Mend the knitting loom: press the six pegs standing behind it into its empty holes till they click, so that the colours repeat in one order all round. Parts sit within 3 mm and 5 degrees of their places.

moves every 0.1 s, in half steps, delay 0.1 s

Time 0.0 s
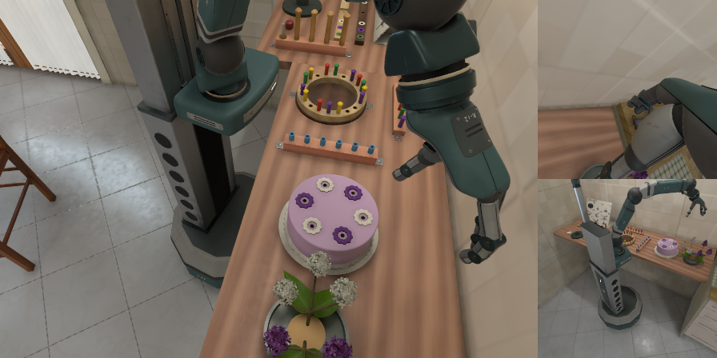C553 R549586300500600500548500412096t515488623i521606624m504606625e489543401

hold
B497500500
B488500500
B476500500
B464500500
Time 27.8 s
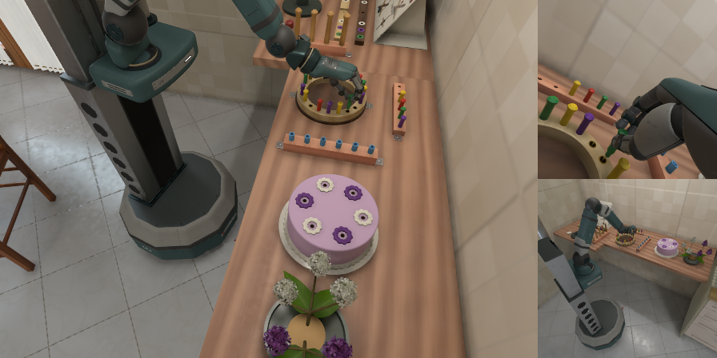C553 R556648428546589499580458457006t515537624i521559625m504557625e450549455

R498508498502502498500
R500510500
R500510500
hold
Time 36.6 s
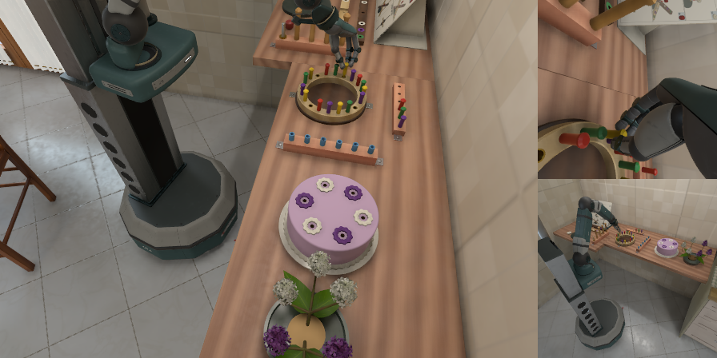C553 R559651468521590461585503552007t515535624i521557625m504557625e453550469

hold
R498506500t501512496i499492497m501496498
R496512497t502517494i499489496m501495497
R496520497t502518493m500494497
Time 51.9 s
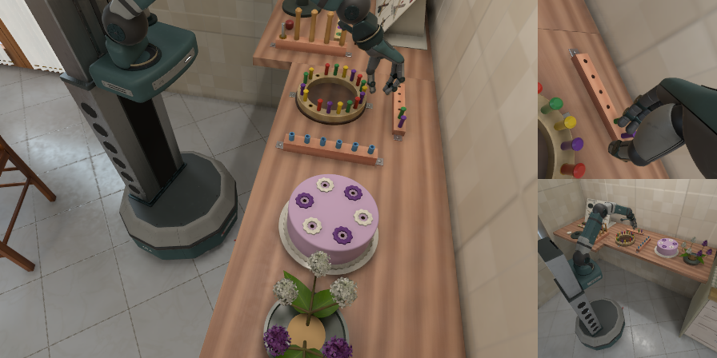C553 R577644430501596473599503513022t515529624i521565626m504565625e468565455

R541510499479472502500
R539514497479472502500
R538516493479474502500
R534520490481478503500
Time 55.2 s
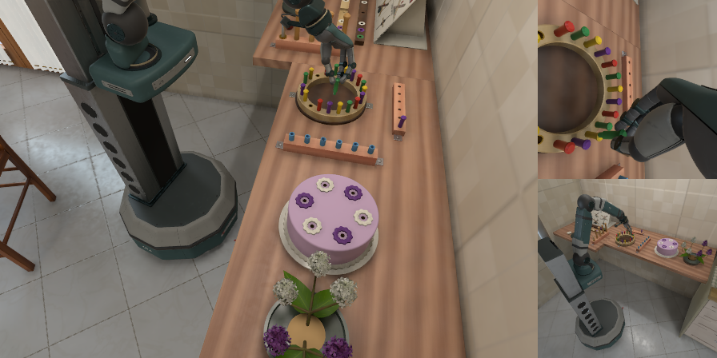C553 R540637433508588453592512538006t515535624i521556626m504556625e435540461

R444536506502502502500
R477548502
R496544499t501509497i499492497m500497499
R500528498500500500500t500507498i499493497m500498499
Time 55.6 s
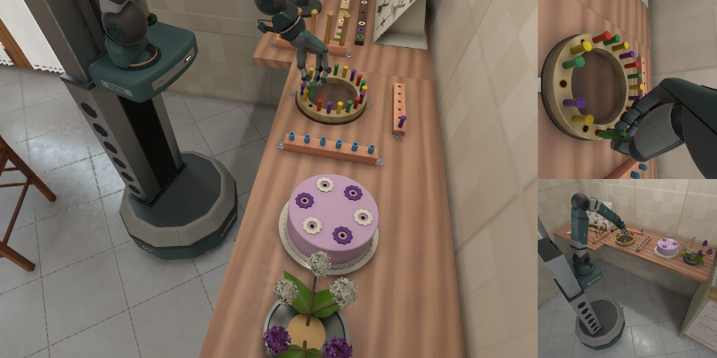C553 R530645434507588453592513537006t515535624i521556626m504556625e434540462

R498512500
Rt501508498i499494498
hold
hold
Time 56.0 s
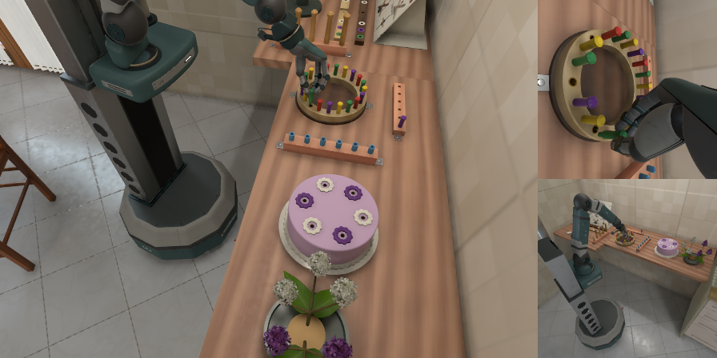C553 R530648434507588453592512537007t514534624i521556626m504556625e435540461

R500500498502504498500
R502502498507510497500
R502504498511514498500
R502504498513518496500
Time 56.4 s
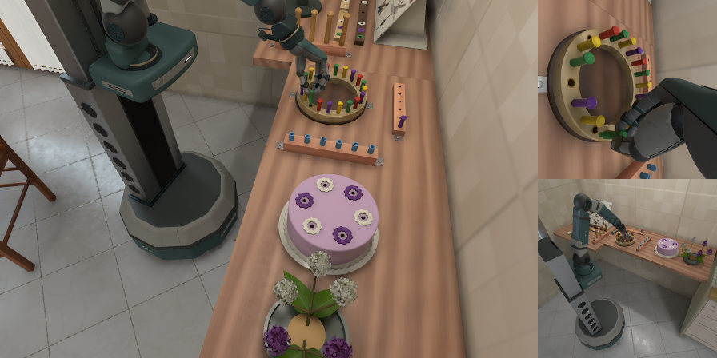C553 R530648434506589455594510533007t515534624i521557626m504556625e435541461

R502506498511514496500
R502508500
R502510502502502498500
R500510502
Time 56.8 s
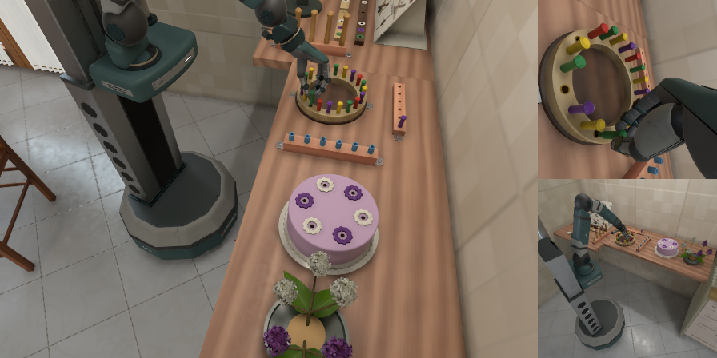C553 R531649434505592460596507526007t515534624i521557626m504556625e436541461

R500506500
hold
hold
hold
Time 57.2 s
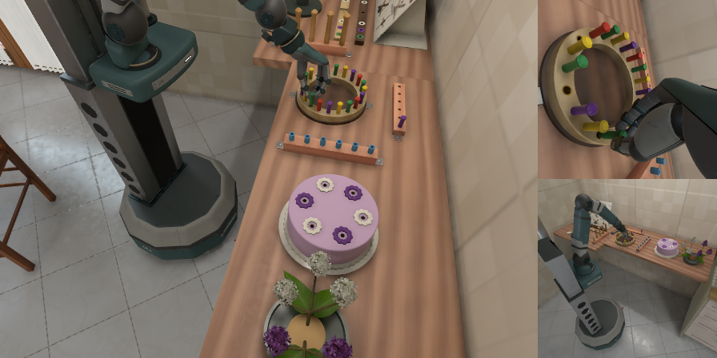C553 R531650434505592461596506526007t515534624i521556626m504556625e437541460

R498504500t501511496i500491496m501497499
R498508500502502500500t501514496i500489496m501496499
R500512500t502515495
R500512498t502517494i499488495m500495498
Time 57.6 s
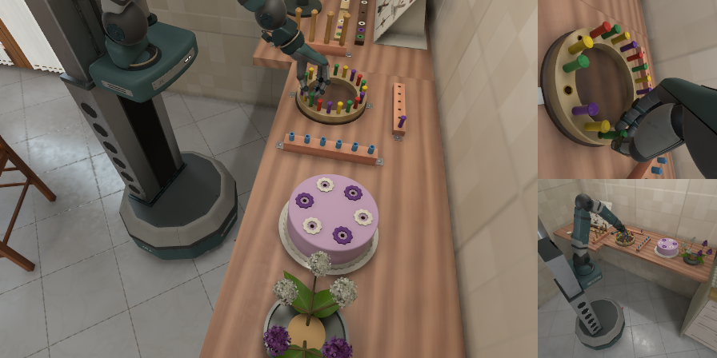C553 R531651434504592461597506525006t514535624i522555625m504556625e437541460

Rt503519494i498487495
R498508500t503519493i498487494m500494497
hold
hold
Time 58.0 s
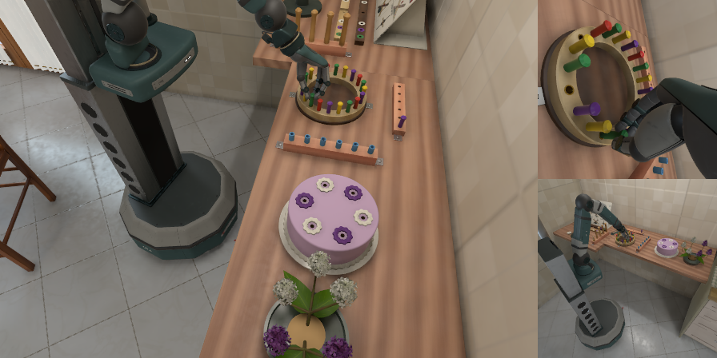C553 R530652434505592461597506525005t514535624i521555625m504556625e438542460

R500502498t503515495i500490496m501496498
R500498498t501505499i500497499m500498500
R500494500502504500500t500499500i500501500m500501500
R500488502506508499500t500497500i499503500m500503500
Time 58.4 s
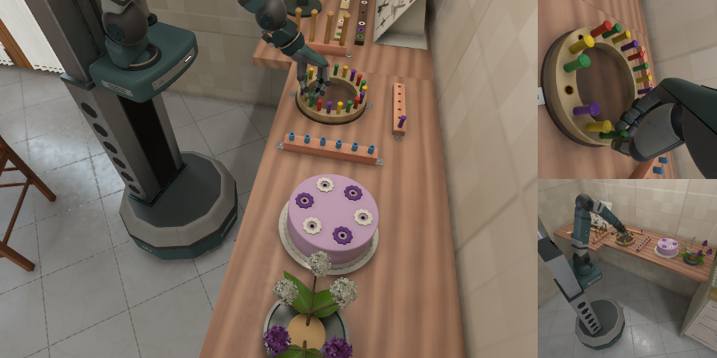C553 R530652434504592462597506524008t514534624i521556625m504557626e437541460

R500480502513516498500t500495500i499504500m500505500
R502476500519524497500t500495500i500507500m500507500
R500480498521530496500t501497500m500505500
R501488496521528498500t501500500i500503500
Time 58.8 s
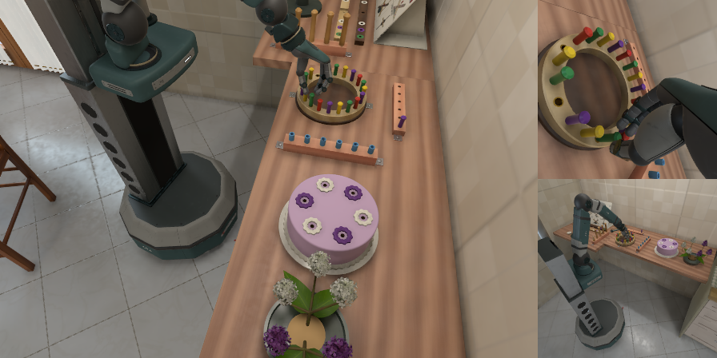C553 R530648435501596473600502509020t514529624i521563625m504563625e435540461

R501492496513518498500
hold
hold
R500500500500500500500
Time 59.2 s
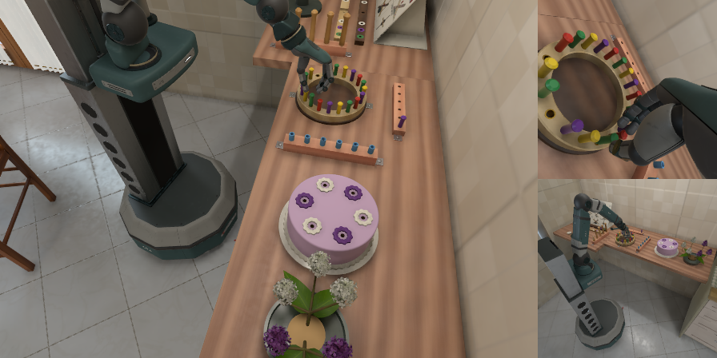C553 R531647434499598478600501501019t515530624i521564625m504564625e435540460

Rt500505500i501495500m500495500
R500500498504506499500
R501500496509514498500t500505500i500495500m500495500
R499500496515522497500t500505500i500494500m500495500
R499500496519526497500t500504500i500495500m500495500
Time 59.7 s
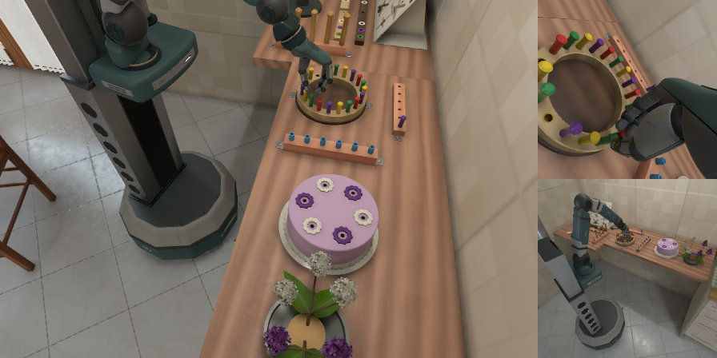C553 R531647434499599483600500495009t515535624i521559626m504559625e435540460

R499500494521530498500t500504500i500494500m500495500
R499502494519528497500t500504500i500495500m500495500
R497502495515522497500t500505500m500496500
R496502497509514498500t500501500i500497499m500499500
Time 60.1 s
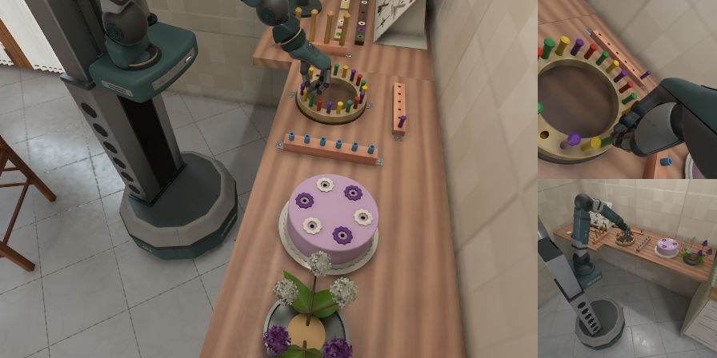C553 R530647434499600497597500475000t515540624i521552626m504552626e435541459

R498508498504506499500t501506498i499495498m500497499
R500516498t501510496i499492497m501496498
R502522500
R500526500t501506498i499494498m500499500
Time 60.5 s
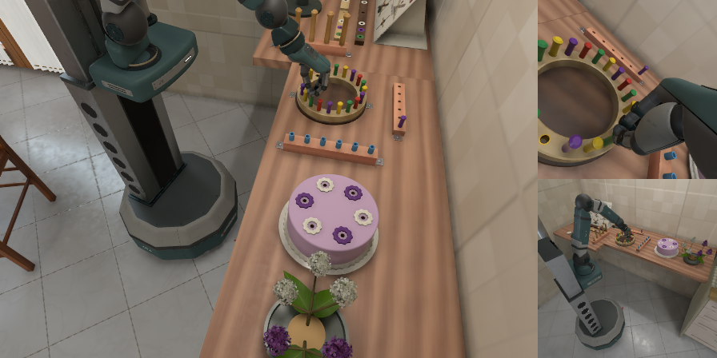C553 R531649434500600500596499470000t515542624i521551626m505548624e436541459

R500530500
R500530500
Rt501507498i499493497
R500518500
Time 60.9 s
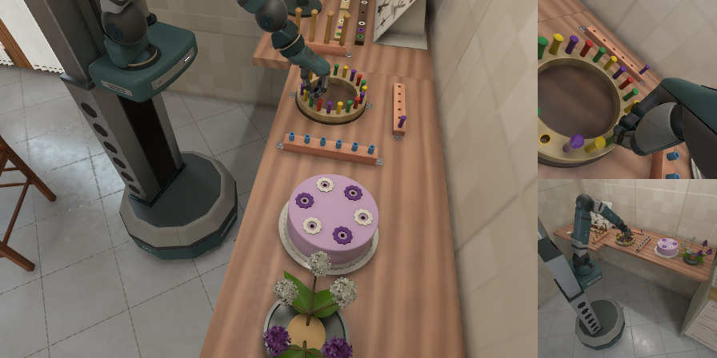C553 R531650434501600500596499471000t515542624i521551626m504547624e437542459

R500506500t501509497i499492497
R500492500
R500490500
Rt501506498i500494498
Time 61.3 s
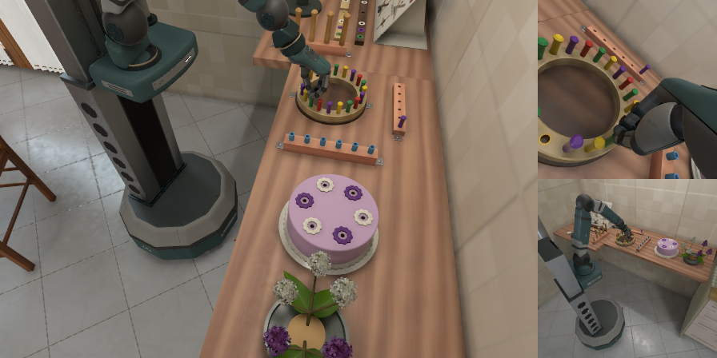C553 R531649434500600500596500471000t514542624i520551626m504549625e437541459

Rt502508497
Rt502509497i500493497m500498499
R500498500
R507488497500500498500t501503499i499498499m500503500
R520476493501502496500t501493500i500510501m500510501
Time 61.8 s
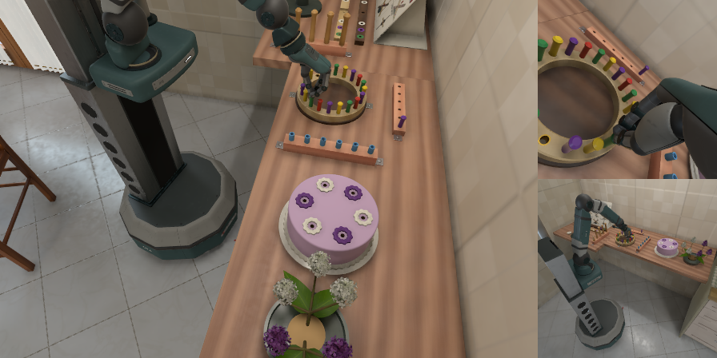C553 R531648434500600500596500471000t515542624i522550625m504549625e436541459

R550474483501506486500t500487501i500514501m500512501
R578480472498508477500t500487501i500515501m500513501
R598492465499508471500i500507499
R604502464499510469500
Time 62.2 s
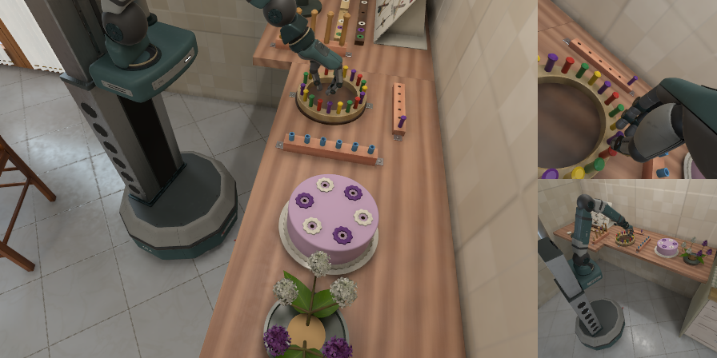C553 R541644430509600500594491467015t515532624i521563626m504561625e439543458

R606508463500510467500i500500499
R606510463500508467500
R605512462500508467500
R604514464499506469500
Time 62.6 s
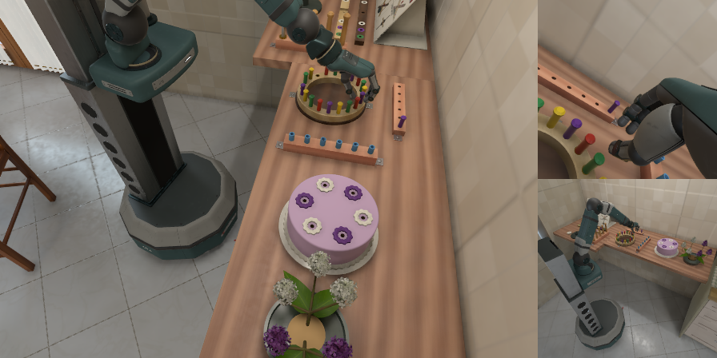C553 R563645423530596498588472461022t515529625i521565625m504565626e453552453

R595522469500504476500
R584530475501502484500
R562536483
R543538489499500496500
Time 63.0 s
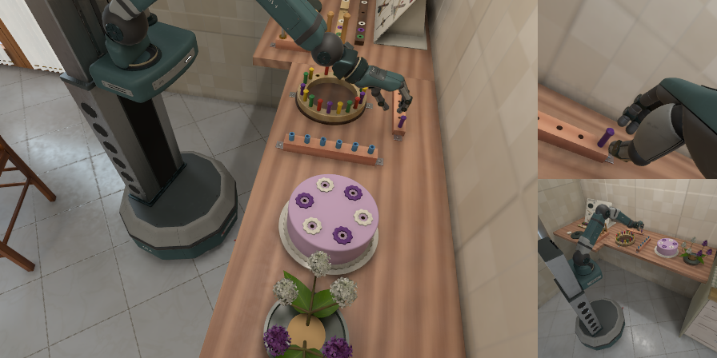C553 R586650416545589498581458458022t515528625i521565625m504565626e468568448

R523532496
R513520498
R504510499
hold
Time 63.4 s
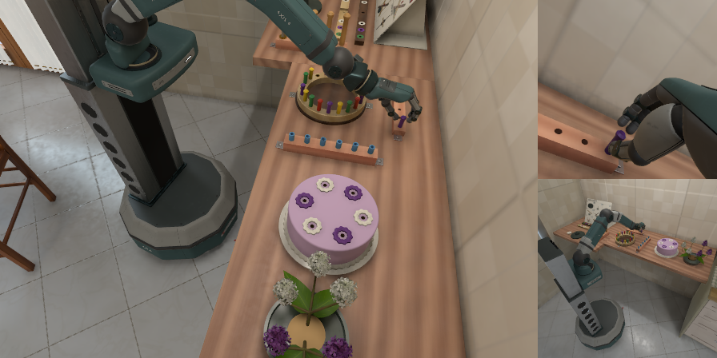C553 R590655415546589497580457458022t515528625i521565625m504565626e472573447

R500500500500500500500
hold
Rt500506500i500495500m500494500
hold
R500500502t500506500i500495500m500494500
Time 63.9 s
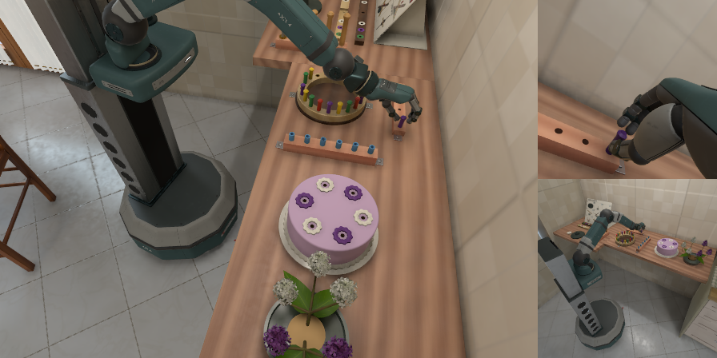C553 R591655415546589497580457458017t515531625i521563625m504562626e472573447

Rt500505500i500495500m500494499
Rt500505500i500495500m500494500
R500490500t500501500i500500499m500496500
R500476500t501505498i500498499m501499499
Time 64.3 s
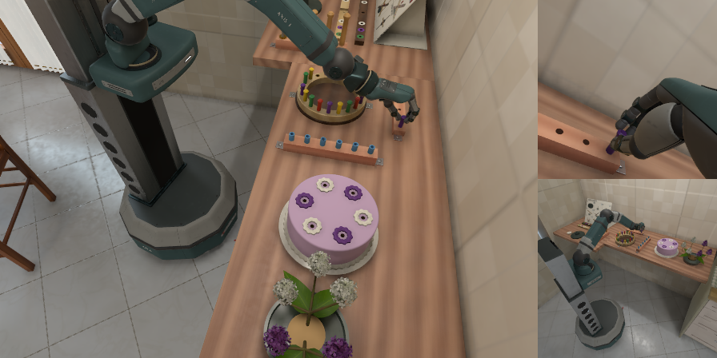C553 R591655415546589498580457458008t515535625i521559626m504556626e472573447

R498452502t501510496i499495498m501499498
R492434509
R472434529500496500500t500508498m500497499
R450446552500494500500t500507498m500497498
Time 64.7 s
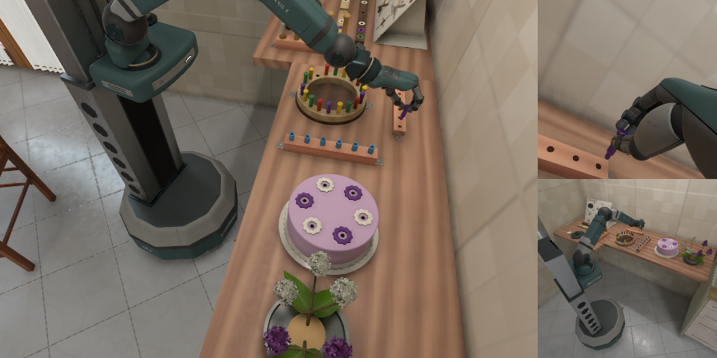C553 R588643418546589498581457459007t515536624i521559625m504557626e467565450

R435462565500492500500
R430478573500492502500t500509497i500494498m500497498
R427488574502492502500t500510497i500493498
R427492576502490502500m500496499
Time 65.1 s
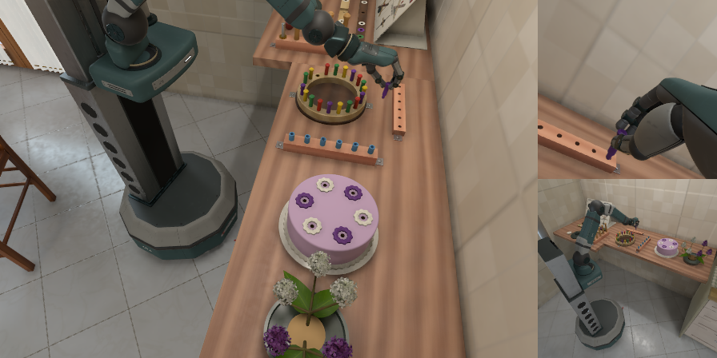C553 R574638432546589500583457464006t515536624i521559625m504557625e455553456

R427496578502490502500
R429500576502490502500t501510497
R429502576502488502500
R429502578500488502500
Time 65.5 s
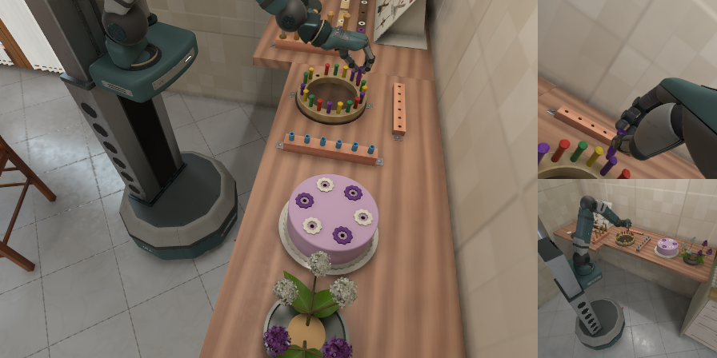C553 R561637445545589503585458468006t515536624i521558625m504557625e447546461

R427500578502488502500
R429500576502488502500
R431510575502486502500
R437520568500486502500
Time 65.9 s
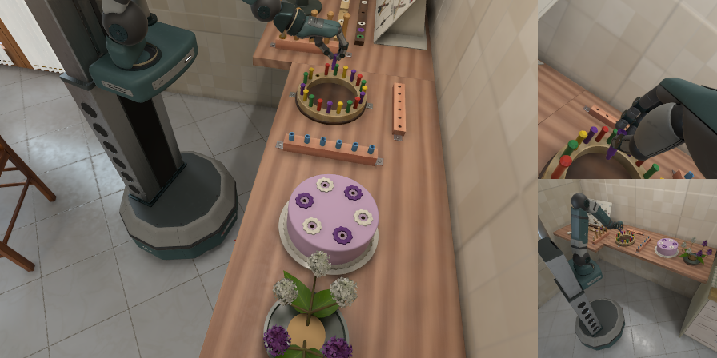C553 R544637463544589508588459477006t515536624i521558625m504557625e434539466

R459538545
R484550521
R497546508
R499528504
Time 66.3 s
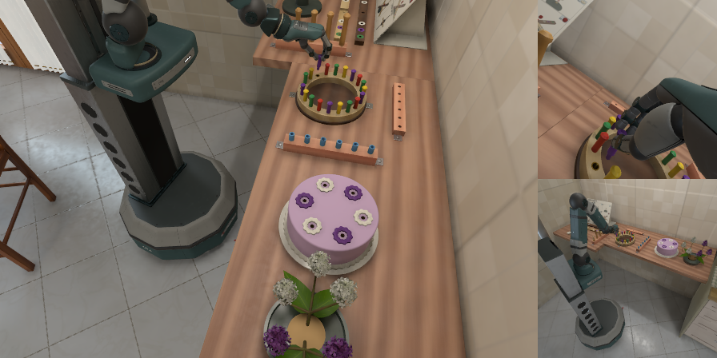C553 R538645468543590510589459481006t515536624i521558625m504557625e435540468

R500512502500500500500
hold
hold
hold
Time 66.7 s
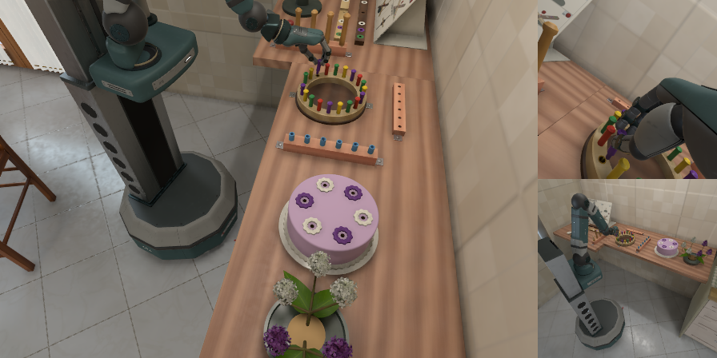C553 R538648469543590510589459481006t515536624i521558625m504557625e438541468

R498500500503502496500
R498502500505504495500t500509497i499495498m501497498
R496504497508506491500t500508497
R494506497510506488500t500508498m500497499
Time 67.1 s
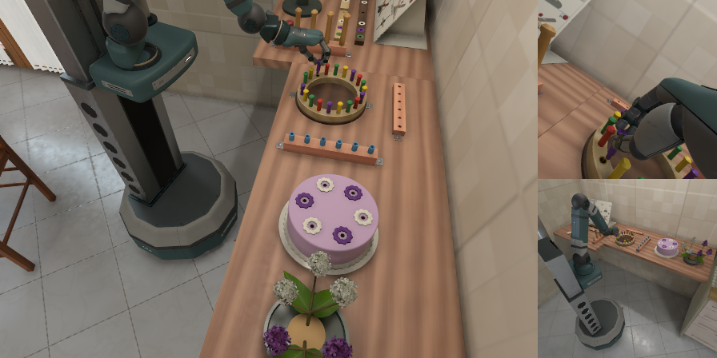C553 R538648469547588512587457477007t515536624i521558625m504557625e439542467

R496508499508504489500
R500508500505502495500t500508498i500496499
R500510500m500498499
R500510500
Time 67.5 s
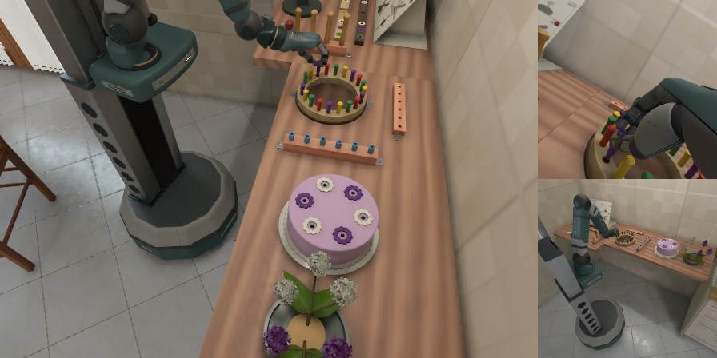C553 R538650469551585514585454473007t515536625i521559625m504557625e442543467

Rt500507498
hold
hold
R500504500500500498500t501512496i499492497m501496498
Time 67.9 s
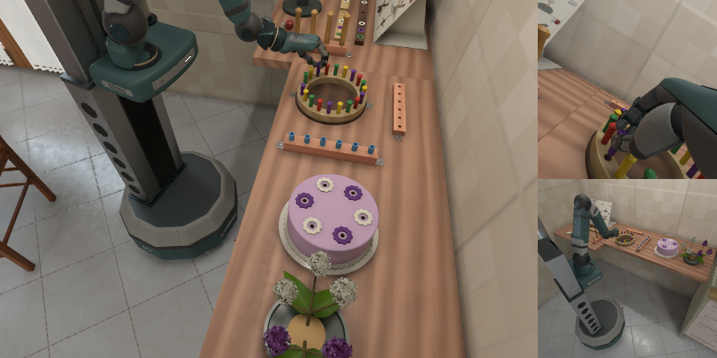C553 R538650469551585514585454474007t515536624i521559625m504557625e442543467

R500508500t502518493i499488495m501493497
R498512500t502518493i499487495
R498512498
R500510498
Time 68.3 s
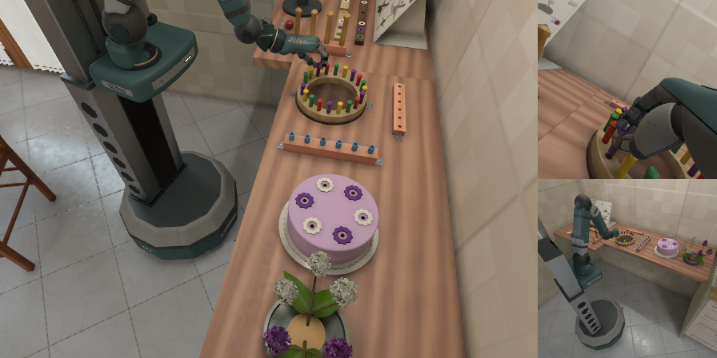C553 R538651469552584514584453473005t515538624i521559625m504557625e444544467

hold
hold
R500504500t500513496i500490497m500495498
R500500500t500504499i500497499m500498499
R498494500499500506500t500499500i500501500m500501500
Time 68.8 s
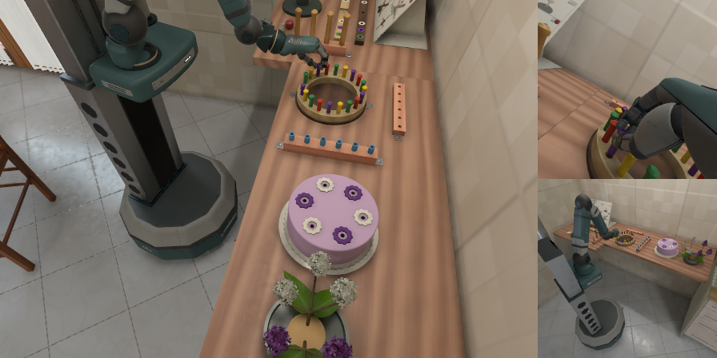C553 R538652469552584515584453473005t515538624i522559625m504557625e444544467

R496488499496498511500t500497500i499503500m500503500
R498480500492496519500t500496500i499505500m500505500
R500476500489492526500t500495500i500505500m500506500
R504480501486490530500i500502500
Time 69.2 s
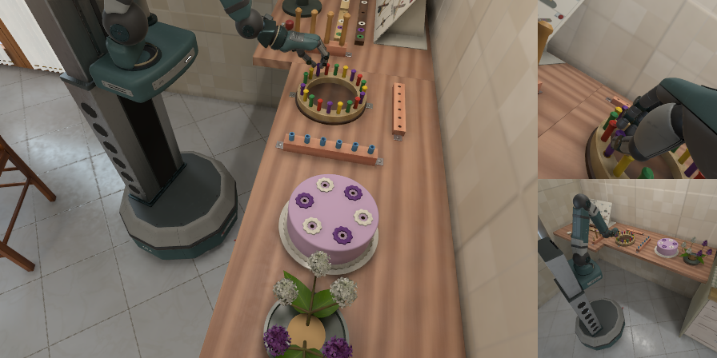C553 R537649468543589512589461477013t515534624i521563625m504561626e437541467

R506484501488490530500m500502500
R504490501492494519500
Rt500499500
hold
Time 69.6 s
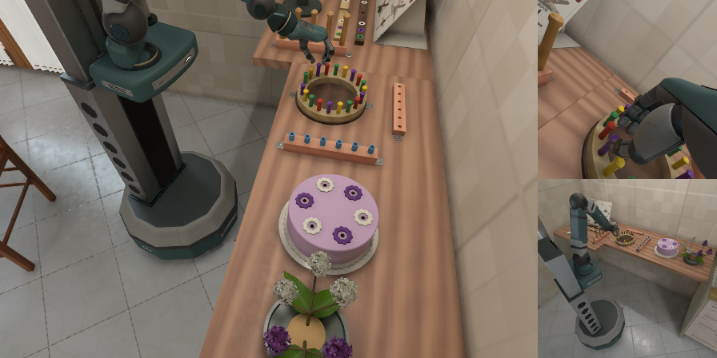C553 R537647468527596508595475484019t515530624i521564625m504564626e435540468

R500500500500500500500
R500500500500500502500t500505500i500495500m500494500
R502500500497498506500
R504500501496496511500t500505500i500494500m500494500
R506500501493492517500t500504500i500494500m500494500
